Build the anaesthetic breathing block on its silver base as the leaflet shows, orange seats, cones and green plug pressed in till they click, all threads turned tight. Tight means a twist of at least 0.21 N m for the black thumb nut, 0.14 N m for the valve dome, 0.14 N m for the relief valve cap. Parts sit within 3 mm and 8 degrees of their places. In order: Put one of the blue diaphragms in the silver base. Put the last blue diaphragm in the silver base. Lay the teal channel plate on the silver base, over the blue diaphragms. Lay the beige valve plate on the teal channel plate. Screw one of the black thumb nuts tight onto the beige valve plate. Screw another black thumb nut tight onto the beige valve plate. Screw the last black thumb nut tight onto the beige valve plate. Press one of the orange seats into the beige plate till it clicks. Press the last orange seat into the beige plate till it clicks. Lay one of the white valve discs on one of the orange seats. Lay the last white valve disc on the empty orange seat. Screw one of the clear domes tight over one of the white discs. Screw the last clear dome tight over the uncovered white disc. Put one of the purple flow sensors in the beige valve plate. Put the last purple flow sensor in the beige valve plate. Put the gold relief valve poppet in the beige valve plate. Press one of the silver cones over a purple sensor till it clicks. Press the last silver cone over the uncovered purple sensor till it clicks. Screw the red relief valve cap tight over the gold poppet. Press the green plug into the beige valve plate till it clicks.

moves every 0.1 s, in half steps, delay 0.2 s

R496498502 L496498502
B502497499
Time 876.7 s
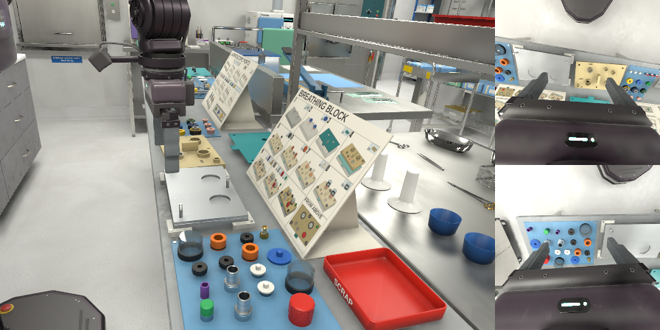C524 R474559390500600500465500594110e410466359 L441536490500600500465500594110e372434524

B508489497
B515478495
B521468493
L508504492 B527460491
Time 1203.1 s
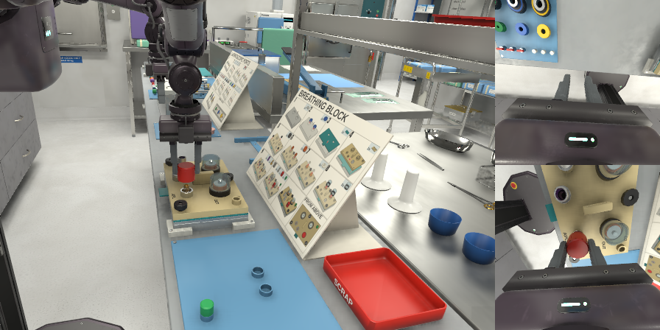C524 R474590441500600500598500518039e482487376 L436577550500600500528500404027e366493564

hold
R498502498500492500500
R498506498500480500500
R498510496500468500500
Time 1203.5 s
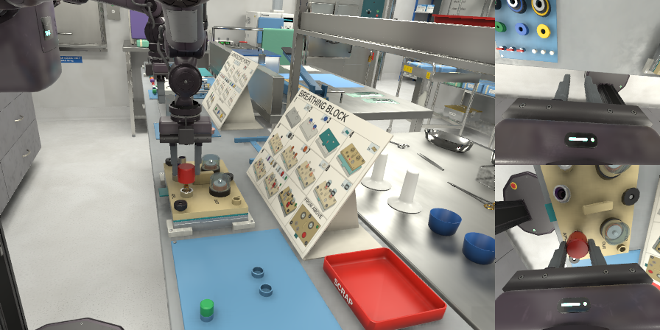C524 R474591441500600500598500519039e482487376 L436577550500600500528500404027e366493564

R500514496500464500500
R500518498500476500500
R498522498
R498516498
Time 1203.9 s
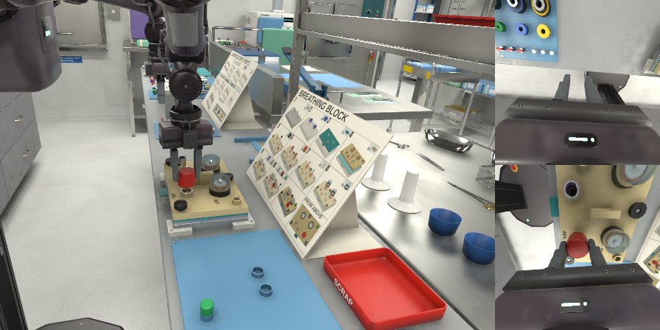C524 R474594441500600500591500541039e482487377 L436577550500600500528500404027e366493564

R498508498500494500500
R498504496500462500500
R498504494500428500500
R498504496502412500500
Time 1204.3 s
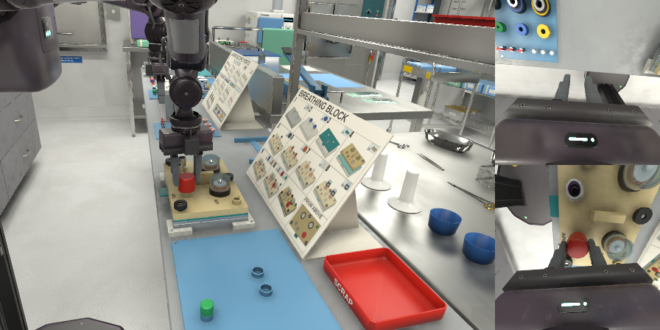C524 R474597441500600500588500548039e483489378 L436577550500600500528500404027e366493564

R498502498502410500500e497476518
R498500496500410500500
R498500496500416500500
R498500498500448500500
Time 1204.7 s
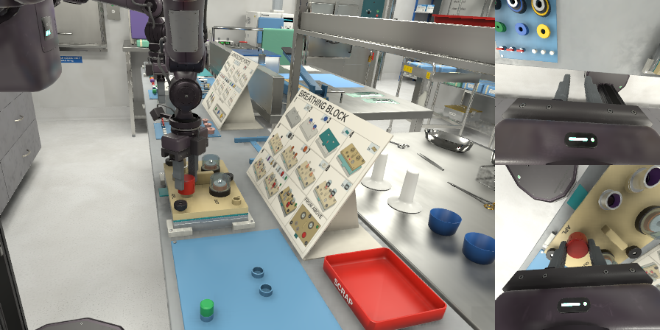C524 R474598441500600500540500592039e482485380 L436577550500600500528500404027e366493564

hold
hold
hold
hold
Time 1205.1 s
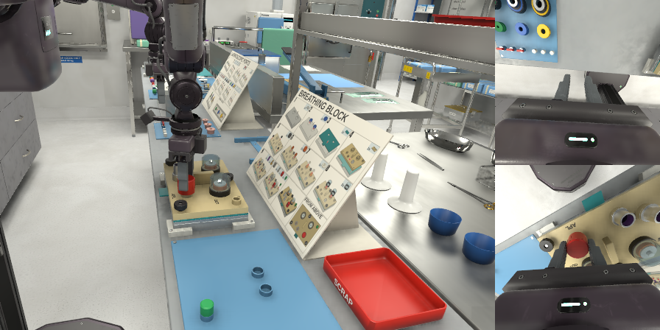C524 R474598441500600500509500600039e482482383 L436577550500600500528500404027e366493564

R498498496
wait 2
R498506496
R500512498500508500500
R500508498500548500500
R498502498500590500500
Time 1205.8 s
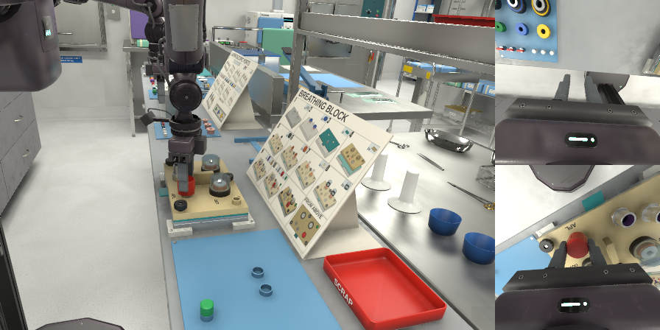C524 R474599441500600500511500599039e482482383 L436577550500600500528500404027e366493564

R498502498500608500500
R498502498500614500500
R498502498500614500500
R498502498500614500500e501526488
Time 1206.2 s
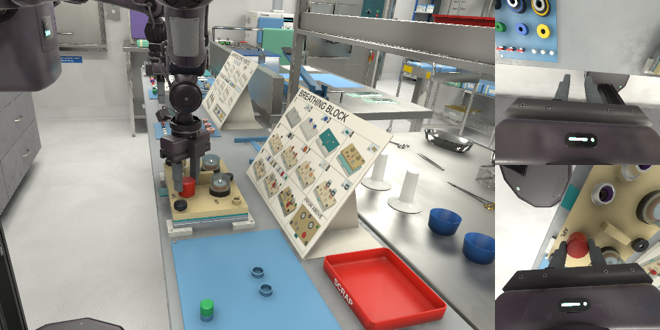C524 R474599441500600500570500572039e483488380 L436577550500600500528500404027e366493564

R498502498500614500500
R498502498500614500500
R498502498500616500500
R498502498500614500500
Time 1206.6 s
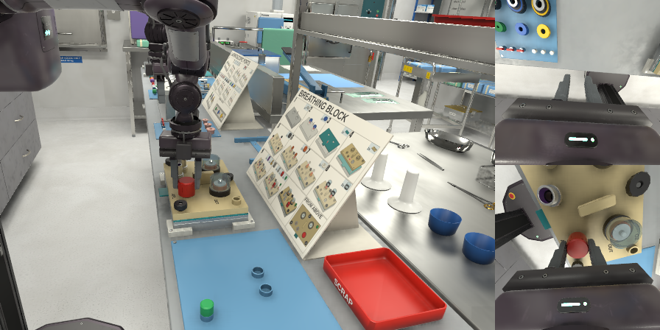C524 R474599441500600500600500493039e483494377 L436577550500600500528500404027e366493564

R498502498500614500500
R498502498500614500500e498526496
R498502498500614500500
R498502498500614500500e498518498
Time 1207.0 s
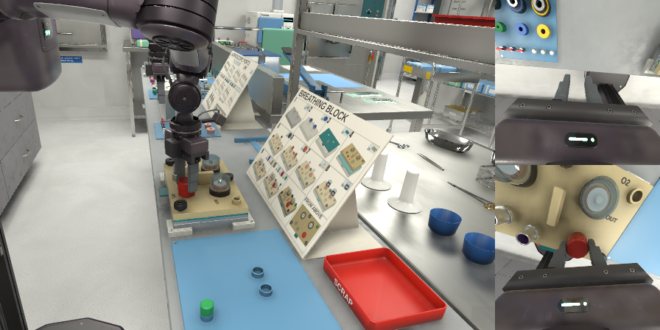C524 R474599441500600500558500419039e483501374 L436577550500600500528500404027e366493564

R498502498500614500500e500502502
R498502496500614500500e500502502
R498500496500614500500e500498506
R498500496500614500500e500500504
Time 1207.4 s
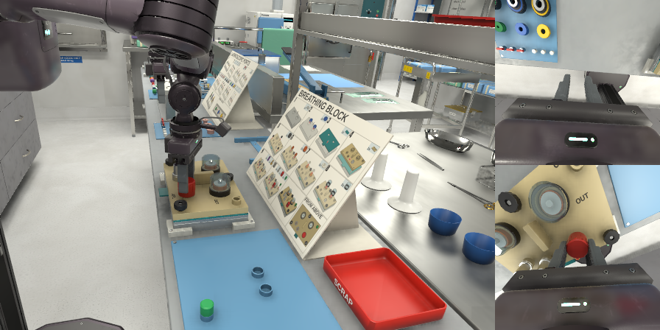C524 R474599441500600500476500403039e482503373 L436577550500600500528500404027e366493564

R498500496500614500500e500504500
R498500496500614500500e500500504
R498500498500612500500
R498500498500612500500e500500506
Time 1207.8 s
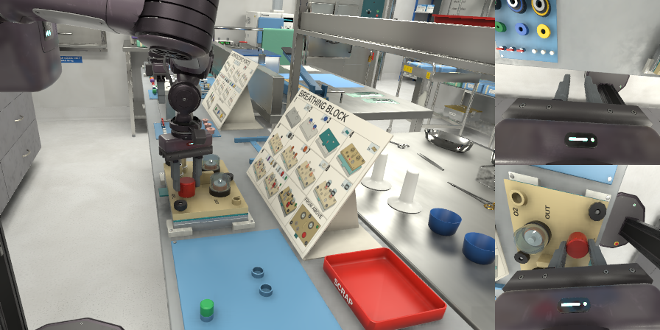C524 R474599441500600500410500456039e482503373 L436577550500600500528500404027e366493564

R498500496500614500500e500500506
R498500498500612500500e500500504
R498500496500612500500e500500504
R498500496500606500510
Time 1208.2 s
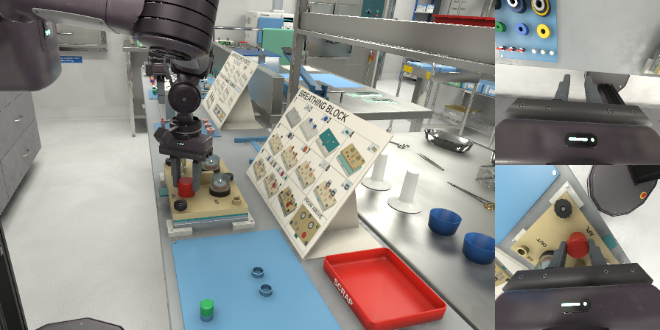C524 R474599441500600500405500531039e482504373 L436577550500600500528500404027e366493564

R498500496500566500508
hold
hold
hold
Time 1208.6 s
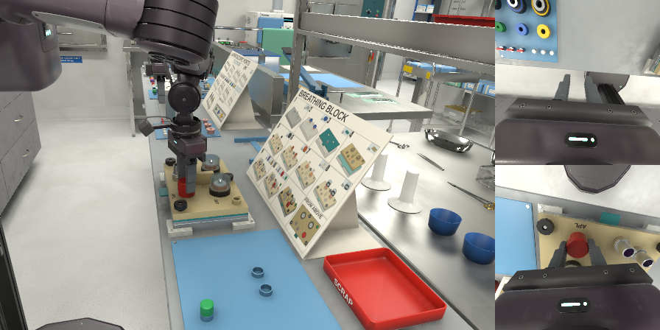C524 R474599441500600500449500586039e482505372 L436577550500600500528500404027e366493564

hold
R498498500500492500500
R498498500500454500500e503488512
R500498498500414500500
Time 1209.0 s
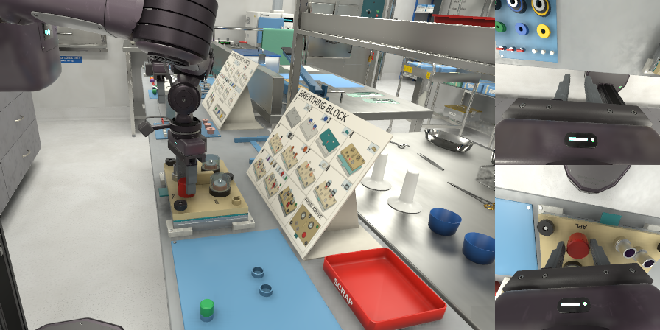C524 R474600441500600500448500585047e482505372 L436577550500600500528500404027e366493564

R500498498500398500500e504472510
R498500498502394500500
R500498498500394500500
R500498496500394500500e503476514 Le506496502
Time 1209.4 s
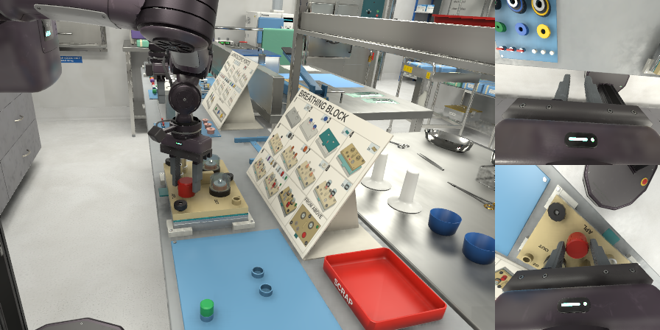C524 R474600441500600500412500547047e483501374 L436577550500600500528500404027e366493564

R498500498500394500500
R498500498500394500500
R498498496500394500500e501472514
R500498498502394500500
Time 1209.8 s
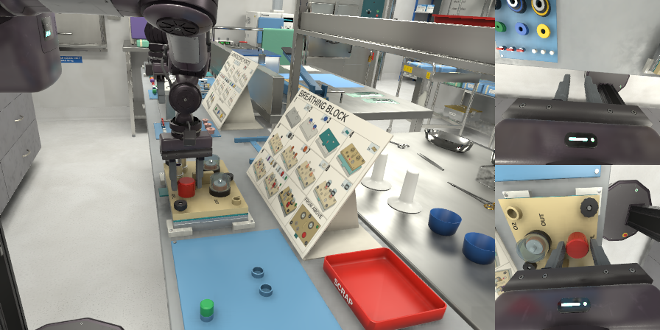C524 R474600441500600500410500457047e483496376 L436577550500600500528500404027e366493564

R500498498502394500500
R498500496500394500500e499472516
R498500496500394500500
R498498498500394500500
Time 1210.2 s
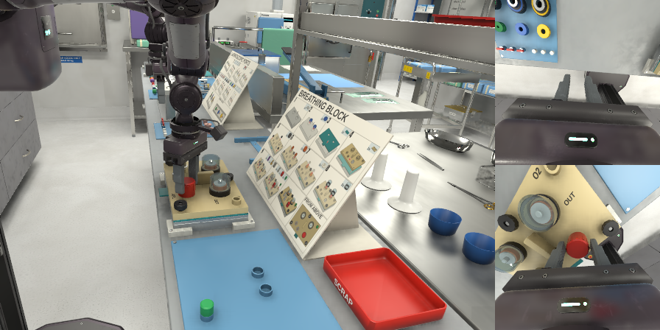C524 R474600441500600500469500405047e483490379 L436577550500600500528500404027e366493564

R498498498500394500500e495468524
R500498498502394500500
R500498498502394500500e498490506
R498498498500394500500e500500504
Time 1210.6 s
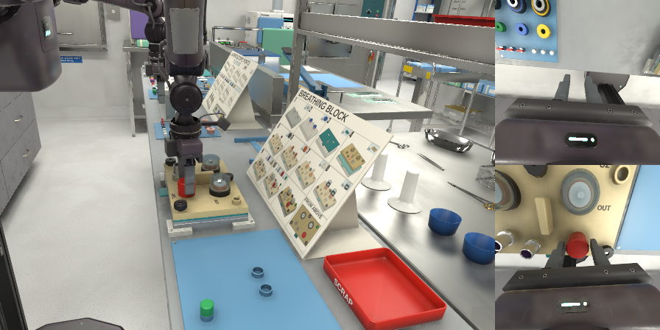C524 R474600441500600500549500413047e482483383 L436577550500600500528500404027e366493564

R498500496500394500500e500502504
R500500498500394500500e500498502
R500498498502394500500e500502500
R498498498502402500460e500502500
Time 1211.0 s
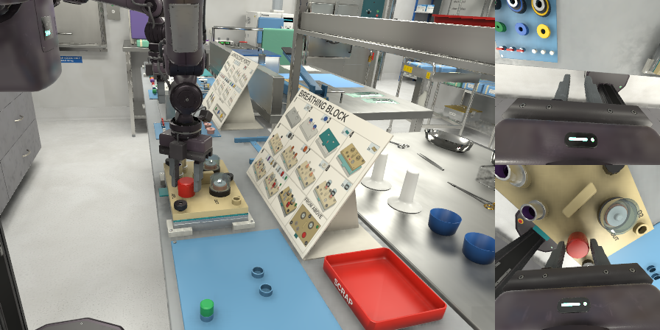C524 R474600441500600500597500476047e482482385 L436577550500600500528500404027e366493564

R498500496500440500460
R498500496500480500460
R498498498500496500460
R498498498500500500490
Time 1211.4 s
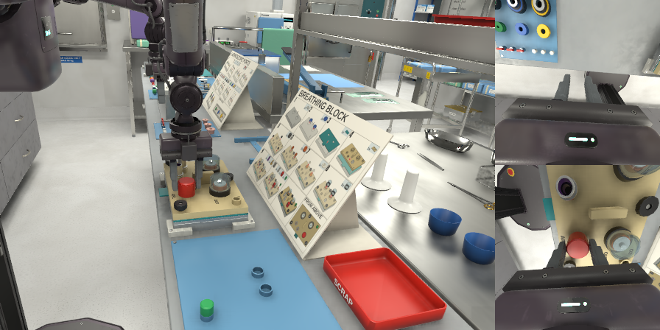C524 R474600441500600500594500533039e482481385 L436577550500600500528500404027e366493564

R498498498500502500490
R498498498500500500490
R498498498500500500500
hold
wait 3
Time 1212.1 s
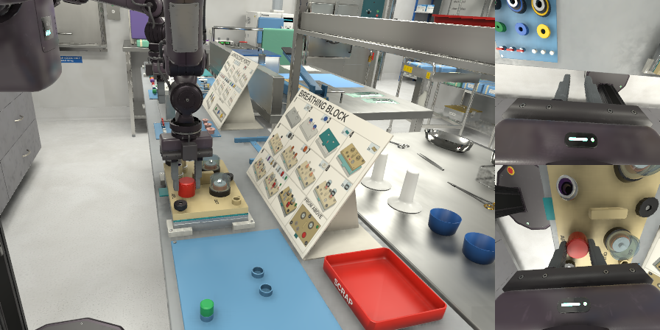C524 R474600441500600500594500533039e482481385 L436577550500600500528500404027e366493564

R498498498500546500500
R498498498500592500500
R498498498500604500500
R498498498500606500500
R498498498500608500500
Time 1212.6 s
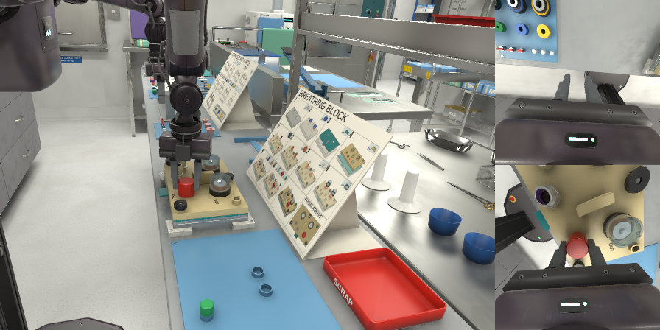C524 R474600441500600500599500489039e482484382 L436577550500600500528500404027e366493564

R498498498500606500500
R498498498500606500500e501522488
R500498498500606500500
R500498498500606500500
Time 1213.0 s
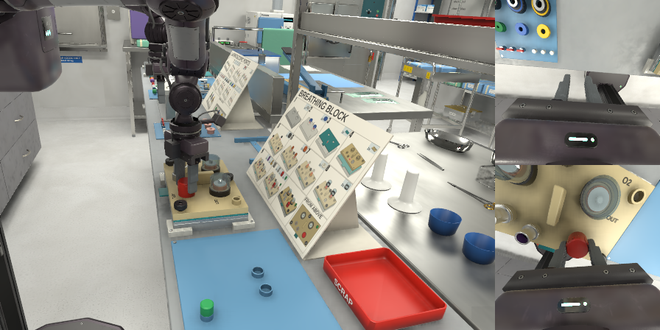C524 R474600441500600500560500420039e483492378 L436577550500600500528500404027e366493564

R500498498500606500500
R500498498500606500500
R500498498500606500500e500518494
R500498496500606500500
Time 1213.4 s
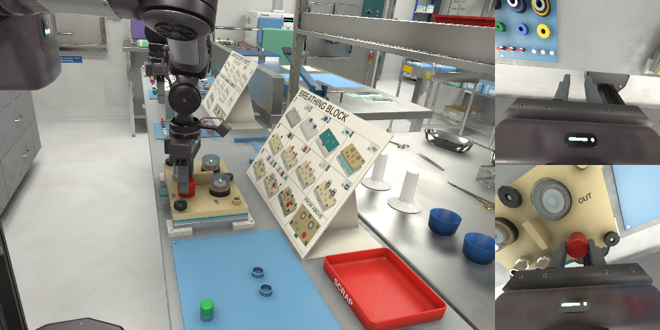C524 R474600441500600500483500402039e483497375 L436577550500600500528500404027e366492564

R500498496500606500500
R500498496500606500500
R498498496500606500500e498508504
R498498496500606500500e500494506
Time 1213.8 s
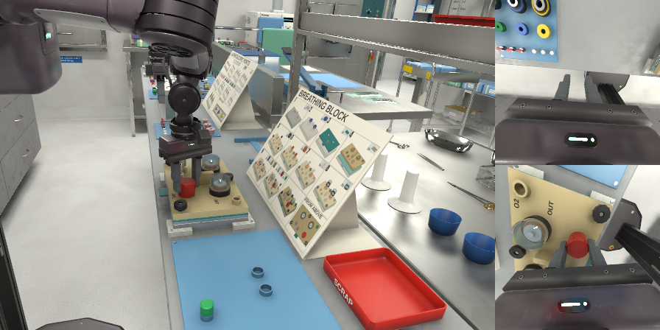C524 R474600441500600500416500446039e482503373 L436577550500600500528500404027e366494564

R498498496500606500500
R498498496500606500500e500500506
R498498496500606500500e500498506
R498498496500606500500
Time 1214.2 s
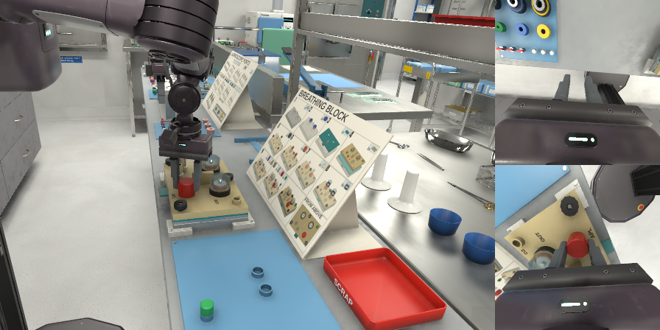C524 R474600441500600500403500525039e482505373 L436577550500600500528500404027e366493564

R498498496500600500510e498516496
R498498496500560500508
R498498496500520500500
hold
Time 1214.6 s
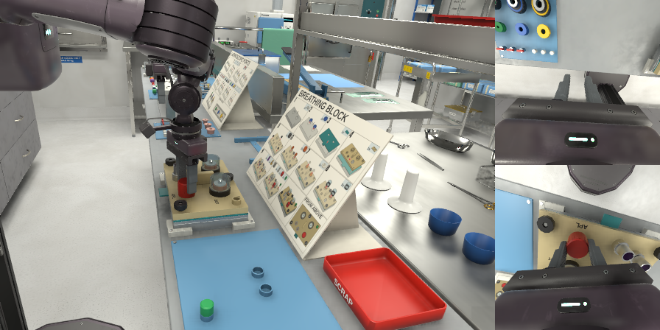C524 R474600441500600500446500584039e482506372 L436577550500600500528500404027e366493564

hold
hold
R498500500500492500500
R498500498500454500500
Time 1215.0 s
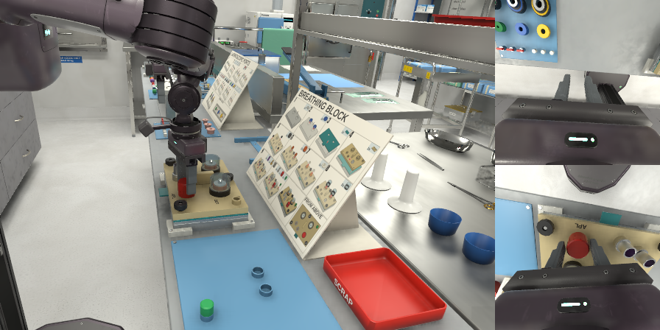C524 R474600441500600500449500586047e482506372 L436577550500600500528500404027e366493564

R498498498500414500500
R498498498500396500500e504476510
R498498498500394500500
R498498498500394500500
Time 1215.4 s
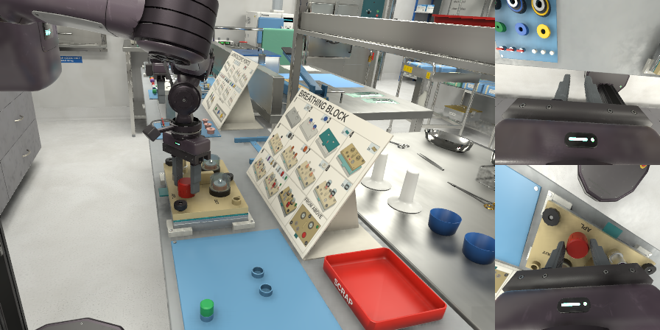C524 R474600441500600500417500555047e482505373 L436577550500600500528500404027e366493564

R498498498500394500500e503476514
R498500496500394500500
R500498496500394500500e505470512
R500498498500394500500
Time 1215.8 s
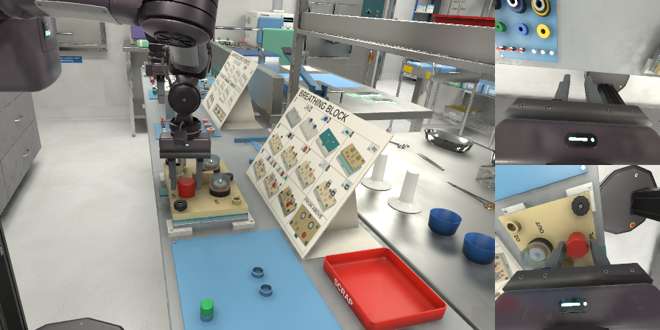C524 R474600441500600500403500477047e483499375 L436577550500600500528500404027e366493564

R500498498500394500500
R498500498500394502500
R498500498500394500500e499472518
R498498498502394500500
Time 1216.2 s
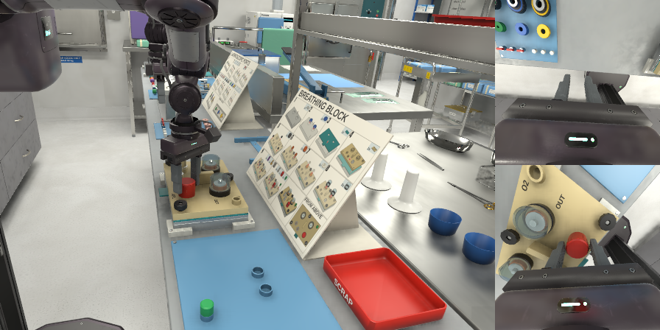C524 R474600441500600499442500419047e483494377 L436577550500600500528500404027e366493564

R498498498502394500500
R500498496500394500500e497468522
R498498496500394500500
R500498500500394500500
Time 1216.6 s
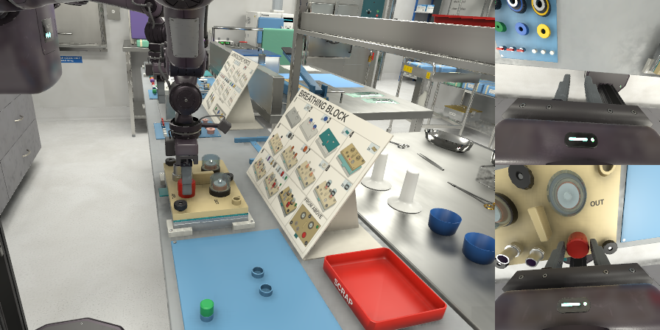C524 R474600441500600500530500405047e483488380 L436577550500600500528500404027e366494564

R498500498500394500500e498492510
R500498498502394500500
R500500496502394500500e500500500
R498498496500394500500e500502502
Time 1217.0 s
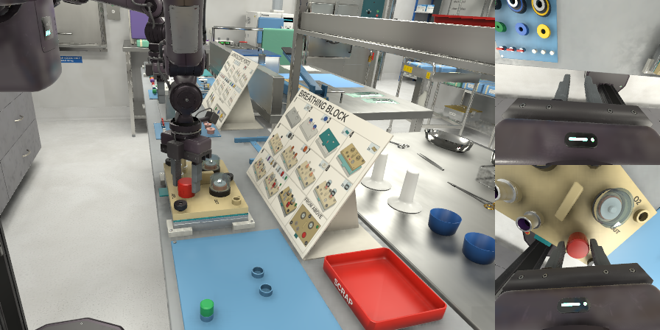C524 R474600441500600500590500457047e482482384 L436577550500600500528500404027e366493564

R498498498500402500460e502510498
R498498498500440500460
R500500498500480500460
hold
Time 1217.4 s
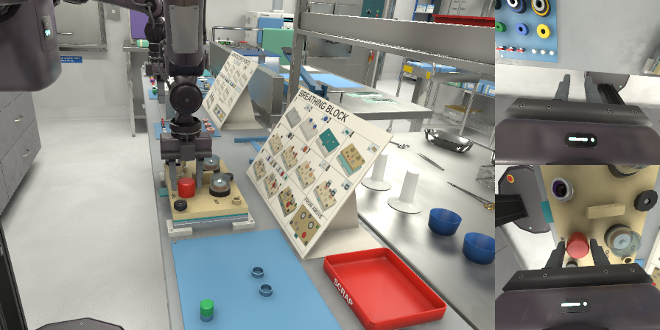C524 R474600441500600500595500530047e482482384 L436577550500600500528500404027e366493564

hold
R498500496500500500460
hold
hold
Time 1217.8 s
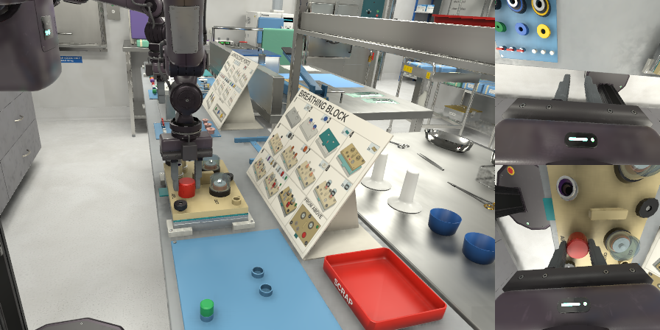C524 R474600441500600500594500534039e482482384 L436577550500600500528500404027e366493564

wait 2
R498500498500546500500
R498500498500592500500
R498500498500606500500
R498500498500606500500
R498500498500606500500e502524490
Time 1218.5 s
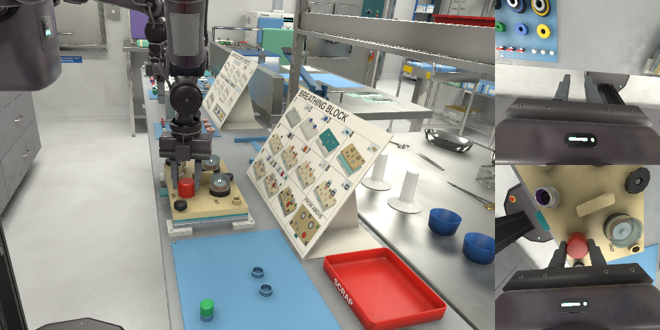C524 R474600441500600500599500489039e482485382 L436577550500600500528500404027e366493564

R498500498500606500500
R498500498500606500500
R498500496500606500500
R498500496500606500500
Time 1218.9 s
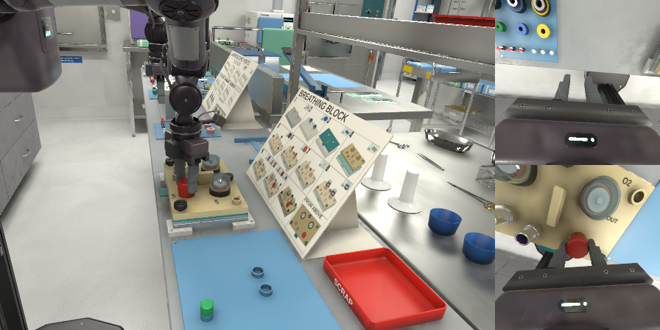C524 R474600441500600500560500420039e483492378 L436577550500600500528500404027e366493564

R498500498500606500500
R498500498500606500500e500520494
R498500498500606500500
R498500498500606500500
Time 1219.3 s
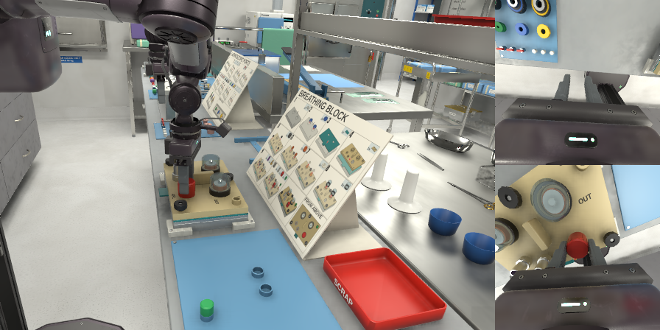C524 R474600441500600500482500402039e483498375 L436577550500600500528500404027e366493564

R498500498500606500500
R498500498500606500500e498518496
R498500498500608500500e500498502
R498500498500606500500
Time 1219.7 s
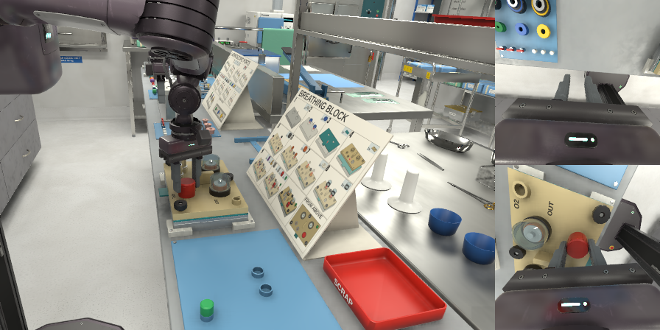C524 R474600441500600500416500446039e482504373 L436577550500600500528500404027e366494564

R498500498500606500500e500500506
R498500498500606500500e502492504
R498500498500606500500
R498500498500606500500
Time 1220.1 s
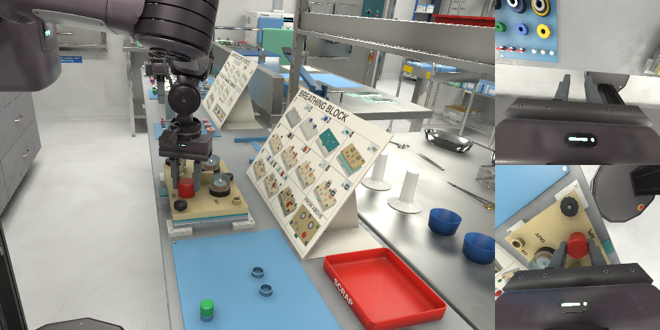C524 R474600441500600500403500525039e482504373 L436577550500600500528500404027e366493564

R498500498500598500510e498516496
R498500498500560500508
R498500498500522500500
hold
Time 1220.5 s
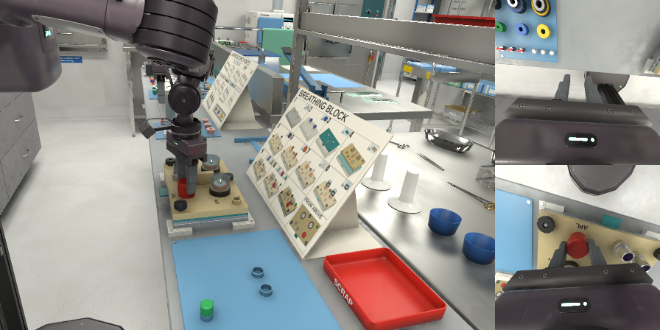C524 R474600441500600500445500584039e482507372 L436577550500600500528500404027e366493564

hold
hold
R500498496500492500500
R500498496500452500500
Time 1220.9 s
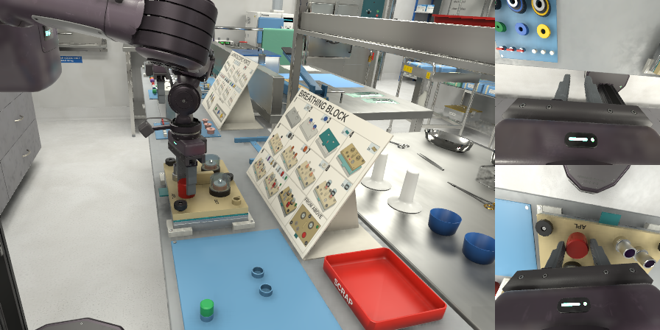C524 R474600441500600500449500586047e482507372 L436577550500600500528500404027e366493564

R498498498500412500500
R498498498500396500500
R498498498500392500500e504472510
R498498498500392500500
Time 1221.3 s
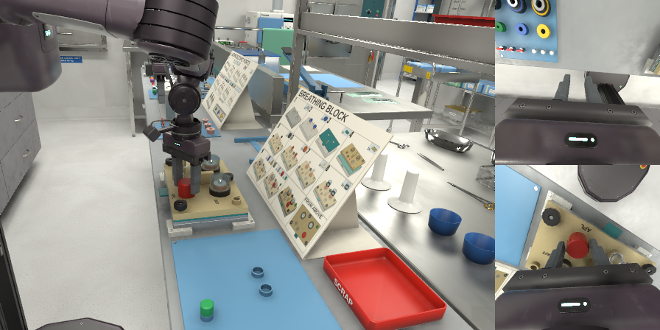C524 R474600441500600500416500555047e482505373 L436577550500600500528500404027e366493564

R498498498500392500500
R498500496500394500500
R500500498502394500500e503470514
R500500498500392500500
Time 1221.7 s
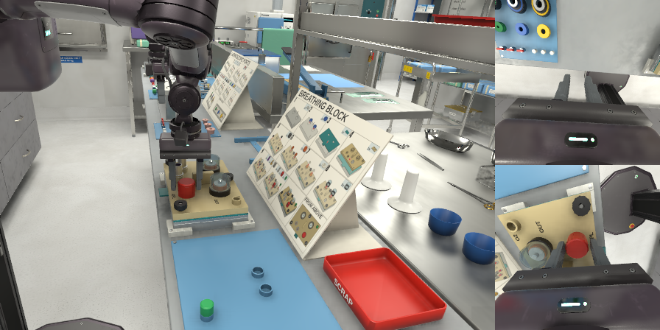C524 R474600441500600499403500475047e483500375 L436577550500600500528500404027e366493564

R500498498500392500500
R498498498500394500500
R498498496500392500500
R498498496500392500500e499470518
